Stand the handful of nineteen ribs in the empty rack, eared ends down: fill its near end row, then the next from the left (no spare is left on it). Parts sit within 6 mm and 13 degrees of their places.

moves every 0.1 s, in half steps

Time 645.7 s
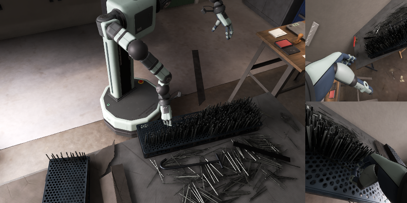C550 R535770442523597493497493400000t515533590i516545592m505536557r492535551e489669471 L600689538499600500426499568081t513510603i518411604m503411605r489410602e572627620

R508472483485478527500
R510472483483476527500
R512472485483476527500
R513472487483478527500
R515472487483478527500
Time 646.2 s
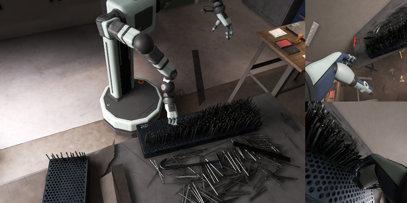C550 R538763438502598482521482404000t515533590i516545592m505536557r492535551e495664477 L600689538499600500426499568081t513510603i518411604m503411605r489410602e572627620

R517474490483476527500
R519474490484476525500
R525474492486476525500
R525478494485476527500
R524478496483476527500
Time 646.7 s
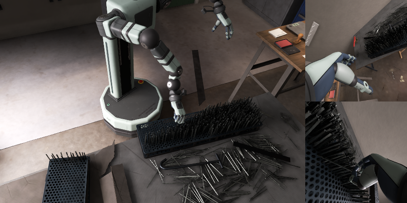C550 R543757435484593467546477414000t514532591i516545592m505536557r492535551e501662484 L600689538499600500426499568081t513510603i518411604m503411605r489410602e572627620

R524478498484476525500
R524478496484478525500
R526480497484478525500
R528480497484476525500
R514470499486476525500t500504498i500498499
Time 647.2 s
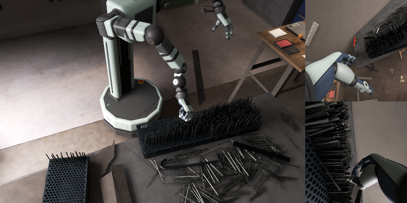C550 R550751435473582449568479430000t515533590i516543591m505536557r492535551e507662492 L600689538499600500426499568081t513510603i518411604m503411605r489410602e572627620

R496448498486478525500m500501499r500500499
R473424491486482523500
R455412488488484519500e468422499
R438414480490486515500t500502499i500498499
R424426474493488513500
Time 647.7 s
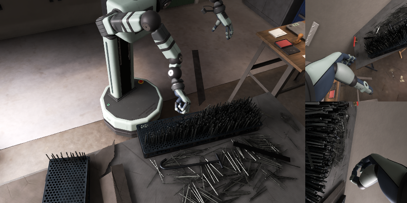C550 R540731431468570436581486444000t515534590i516543591m505537556r492535550e502646494 L600689538499600500426499568081t513510603i518411604m503411605r489410602e572627620

R411448467495490510500
R401470462497494506500m500500501r500500501
R395486460500496504500
R396494458500498504500
R396498458
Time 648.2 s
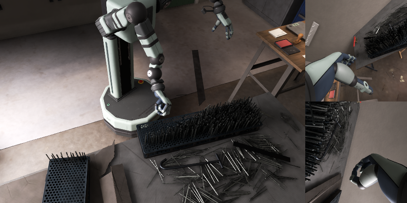C550 R514725420467567433585489448000t515534590i516543591m505537557r492535551e486633488 L600689538499600500426499568081t513510603i518411604m503411605r489410602e572627620

R396498458498498502500
R395498460
R395498460
R398498458500498502500i500499499
R398496458t500501499
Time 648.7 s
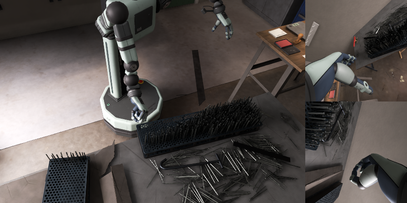C550 R487725409467565432586490449000t515534590i516543591m505537557r492535551e468629479 L600689538499600500426499568081t513510603i518411604m503411605r489410602e572627620

R398496458500498502500
R398496458498498502500
R398496458t500502499
R398496458498498502500i500498500
R398498458500496502500
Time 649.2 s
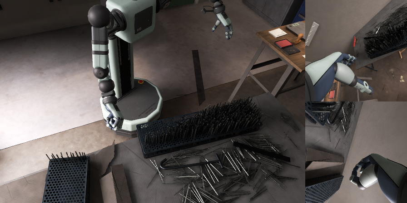C550 R460724398467563430586491451000t514533590i516543591m505537557r492535551e451631474 L600689538499600500426499568081t513510603i518411604m503411605r489410602e572627620

R398498458e435524482
R398496458498498500500
R398496458498498502500
R398496458498498502500
R398496458498498502500
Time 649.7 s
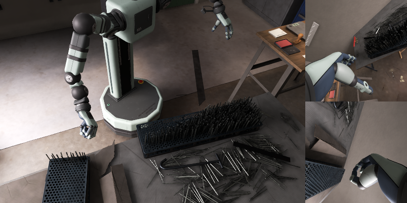C550 R433724386467563429588492453000t514533590i516543591m505537557r492535551e435638470 L600689538499600500426499568081t513510603i518411604m503411605r489410602e572627620

R397496460498498502500
R397496460498498502500
R405496463498498502500
R419496468
R442496478
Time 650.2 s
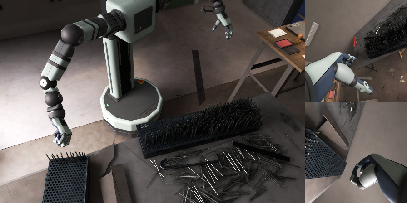C550 R409723376468561428589493454000t514533590i516543591m505537557r492535551e422649468 L600689537499600500427499568081t513510603i518411604m503411605r489410602e572627620

R465496487498500502500
R482496494
R490498497
R494498499
hold
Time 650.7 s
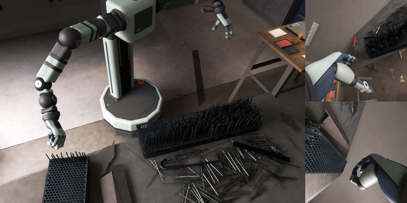C550 R405723374467561428589494454000t514533590i516543591m505537557r492535551e418653468 L600689538499600500426499568081t513510603i518411604m503411605r489410602e572627620

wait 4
R500496504
hold
R502496504
hold
hold
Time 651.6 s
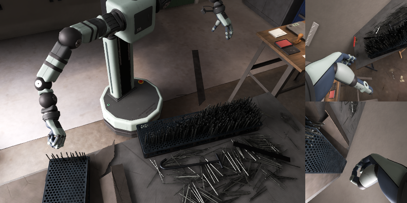C550 R405723375467561428589494454000t514533590i516543591m505537557r492535551e418653468 L600689538499600500426499568081t513510603i518411604m503411605r489410602e572627620

R515496512502502496500
R534496521507506493500t500501499i500500499m500500501e518470504
R559494534513510487500t500498500i499504500m500500502r500499502e531452509
R578494544516514483500t500494500i499508500r500499504e543442512
R591494551518516480500t500494501i499508501m500500502r500499504
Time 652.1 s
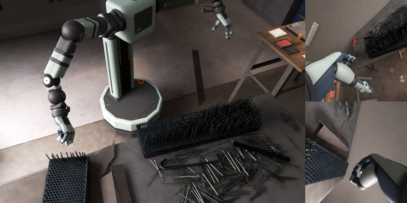C550 R416723381468569435585490448000t514532590i516546591m506537559r492534553e425644469 L600689538499600501426499568081t513510603i518411604m503411605r489410602e572627620

R597496556522516480500m500500502
R599496558522516478500t500498500
R599496556522518478500i500501500m500500502
R597494556522518478500
R597494556522518478500
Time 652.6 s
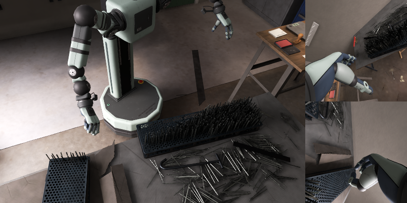C550 R442723395475585454573485433005t514527590i515552592m506537561r492534555e438630475 L600689538499600501426499568081t513510603i518411604m503411605r489410602e572627620

R597496556522518478500m500500501
R597498556522516480500e540474522
R597500556520516480500
R597504554520516480500
R595512554520516480500
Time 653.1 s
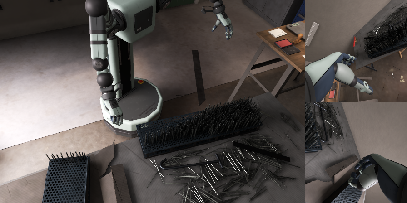C550 R468724409487596474559487420005t514527590i515552592m506537562r492534555e449623481 L600689538499600500426499568081t513510603i518411604m503411605r489410602e572627620

R595518554520516482500
R593524553518516482500
R591528553516514481500
R591532553516514481500
R591534551516514483500
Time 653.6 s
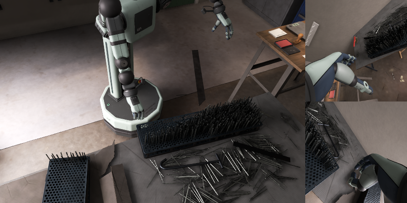C550 R494731423501600491546491411005t514527590i515552592m506537562r492534555e462625482 L600689538499600500426499568081t513510603i518411604m503411605r489410602e572627620

R591534551516514483500
R589534551516514483500
R589536551516512483500
R589536551516512483500
R580532546515512485500
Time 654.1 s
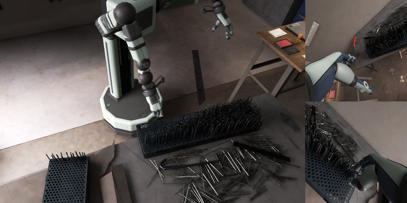C550 R519740437516599504534499406005t514527590i515552592m506537562r492534555e477632482 L600689538499600500426499568081t513510603i518411604m503411605r489410602e572627620

R567526539513510487500
R546518527509508491500
R527510517505504494500
R511504507502502496500
R506502505
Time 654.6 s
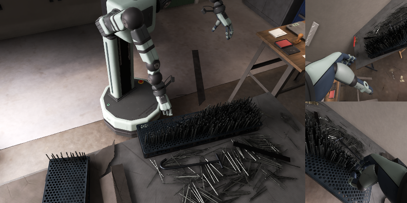C550 R530745443523597511528504404005t514527590i515552592m506537562r492534555e483636482 L600689538499600500426499568081t513510603i518411604m503411605r489410602e572627620

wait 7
R498500500
hold
hold
R498500500
hold
Rt500499501i500501500
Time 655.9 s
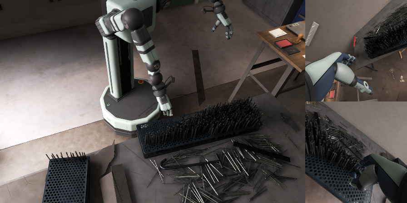C550 R531746443523597511528504404005t514527590i515552592m506537562r492534555e483637482 L600689538499600500426499568081t513510603i518411604m503411605r489410602e572627620

R500500502494498499500
R502502502488496499500t500499500
R504504504480494500500
R506506505474494501500
R505508507470492501500
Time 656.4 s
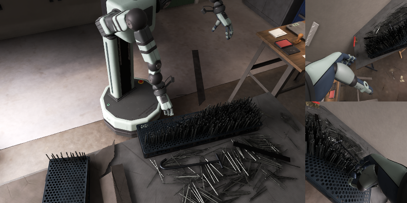C550 R532747444523597499532491406006t514526590i515553592m506537562r492534555e488638484 L600689538499600500426499568081t513510603i518411604m503411605r489410602e572627620

R505508507466490501500
R506510505464490500500
R508510505466490503500
R508510505466490503500
R508510505464490500500
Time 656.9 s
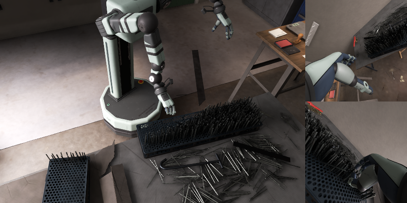C550 R534749444523593472540464416006t514526590i515553592m506537562r492534555e500647491 L600689538499600500426499568081t513510603i518411604m503411605r489410602e572627620

R507512507464490500500
R508510505464490500500
R508510505464490500500
R508510505464490500500
R506510505468492501500
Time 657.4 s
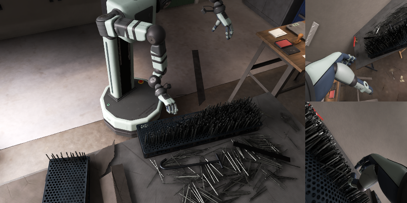C550 R536752445526580446548441435006t514526590i515553592m506537562r492534555e509666494 L600689538499600500426499568081t513510603i518411604m503411605r489410602e572627620

R506510503472492501500
R502510500476494500500e512568517
R500510498480496500500e517556530
R501508494486498501500e516544538
R503508492488496499500e513542535
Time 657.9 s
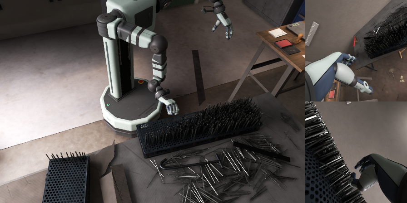C550 R538754444528569433551430450006t514526590i515553592m506537562r492534555e513681500 L600689538499600500426499568081t513510603i518411604m503411605r489410602e572627620

R501510492488496499500e509538529
R499512492488498501500e504544524
R501512490488498501500e502538520
R503512490490498499500e498540516
R503510492492498499500e497532510
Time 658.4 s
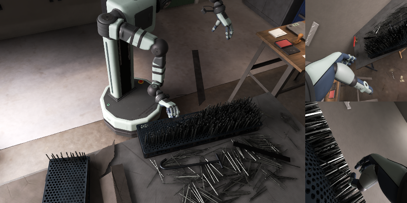C550 R539757442530562427553426459006t514526590i515553592m506537562r492534555e515692507 L600689538499600500426499568081t513510603i518411604m503411605r489410602e572627620

R501508494492498501500
R498504496
R498502498
hold
hold
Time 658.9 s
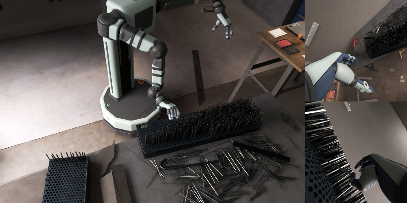C550 R540759441530559425554425462006t514526590i515553592m506537562r492534555e514695507 L600689538499600500426499568081t513510603i518411604m503411605r489410602e572627620

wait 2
R498504496
R501508494
R501512492
R503512490
R503510490e492506483
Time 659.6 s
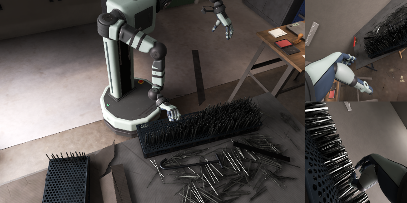C550 R541761439530559425554425462006t514526590i515553592m506537562r492534555e513697506 L600689538499600500426499568081t513510603i518411604m503411605r489410602e572627620

R503508492e490506479
R501504494
hold
R498498502500498498500
R498498502t500502500i500498500
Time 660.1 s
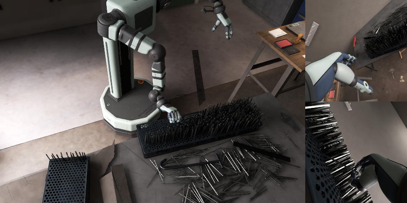C550 R541762438531559425553424462006t514526590i515553592m506537562r492534555e512697504 L600689538499600500426499568081t513510603i518411604m503411605r489410602e572627620

Rt500505500i500495500
Ri500495500
Ri500495500
Ri501495500
Rt501502500i501495499
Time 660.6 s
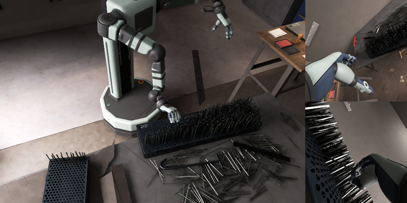C550 R541762438531559426553424462000t514531590i515547592m506537562r492534555e512697504 L600689538499600500426499568081t513510603i518411604m503411605r489410602e572627620

Rt501503500i501495499
Rt500504500i500500499
Rt500501499i500498499
Ri500497498m500500498r500500498
Rt500501499i501495498m500500497
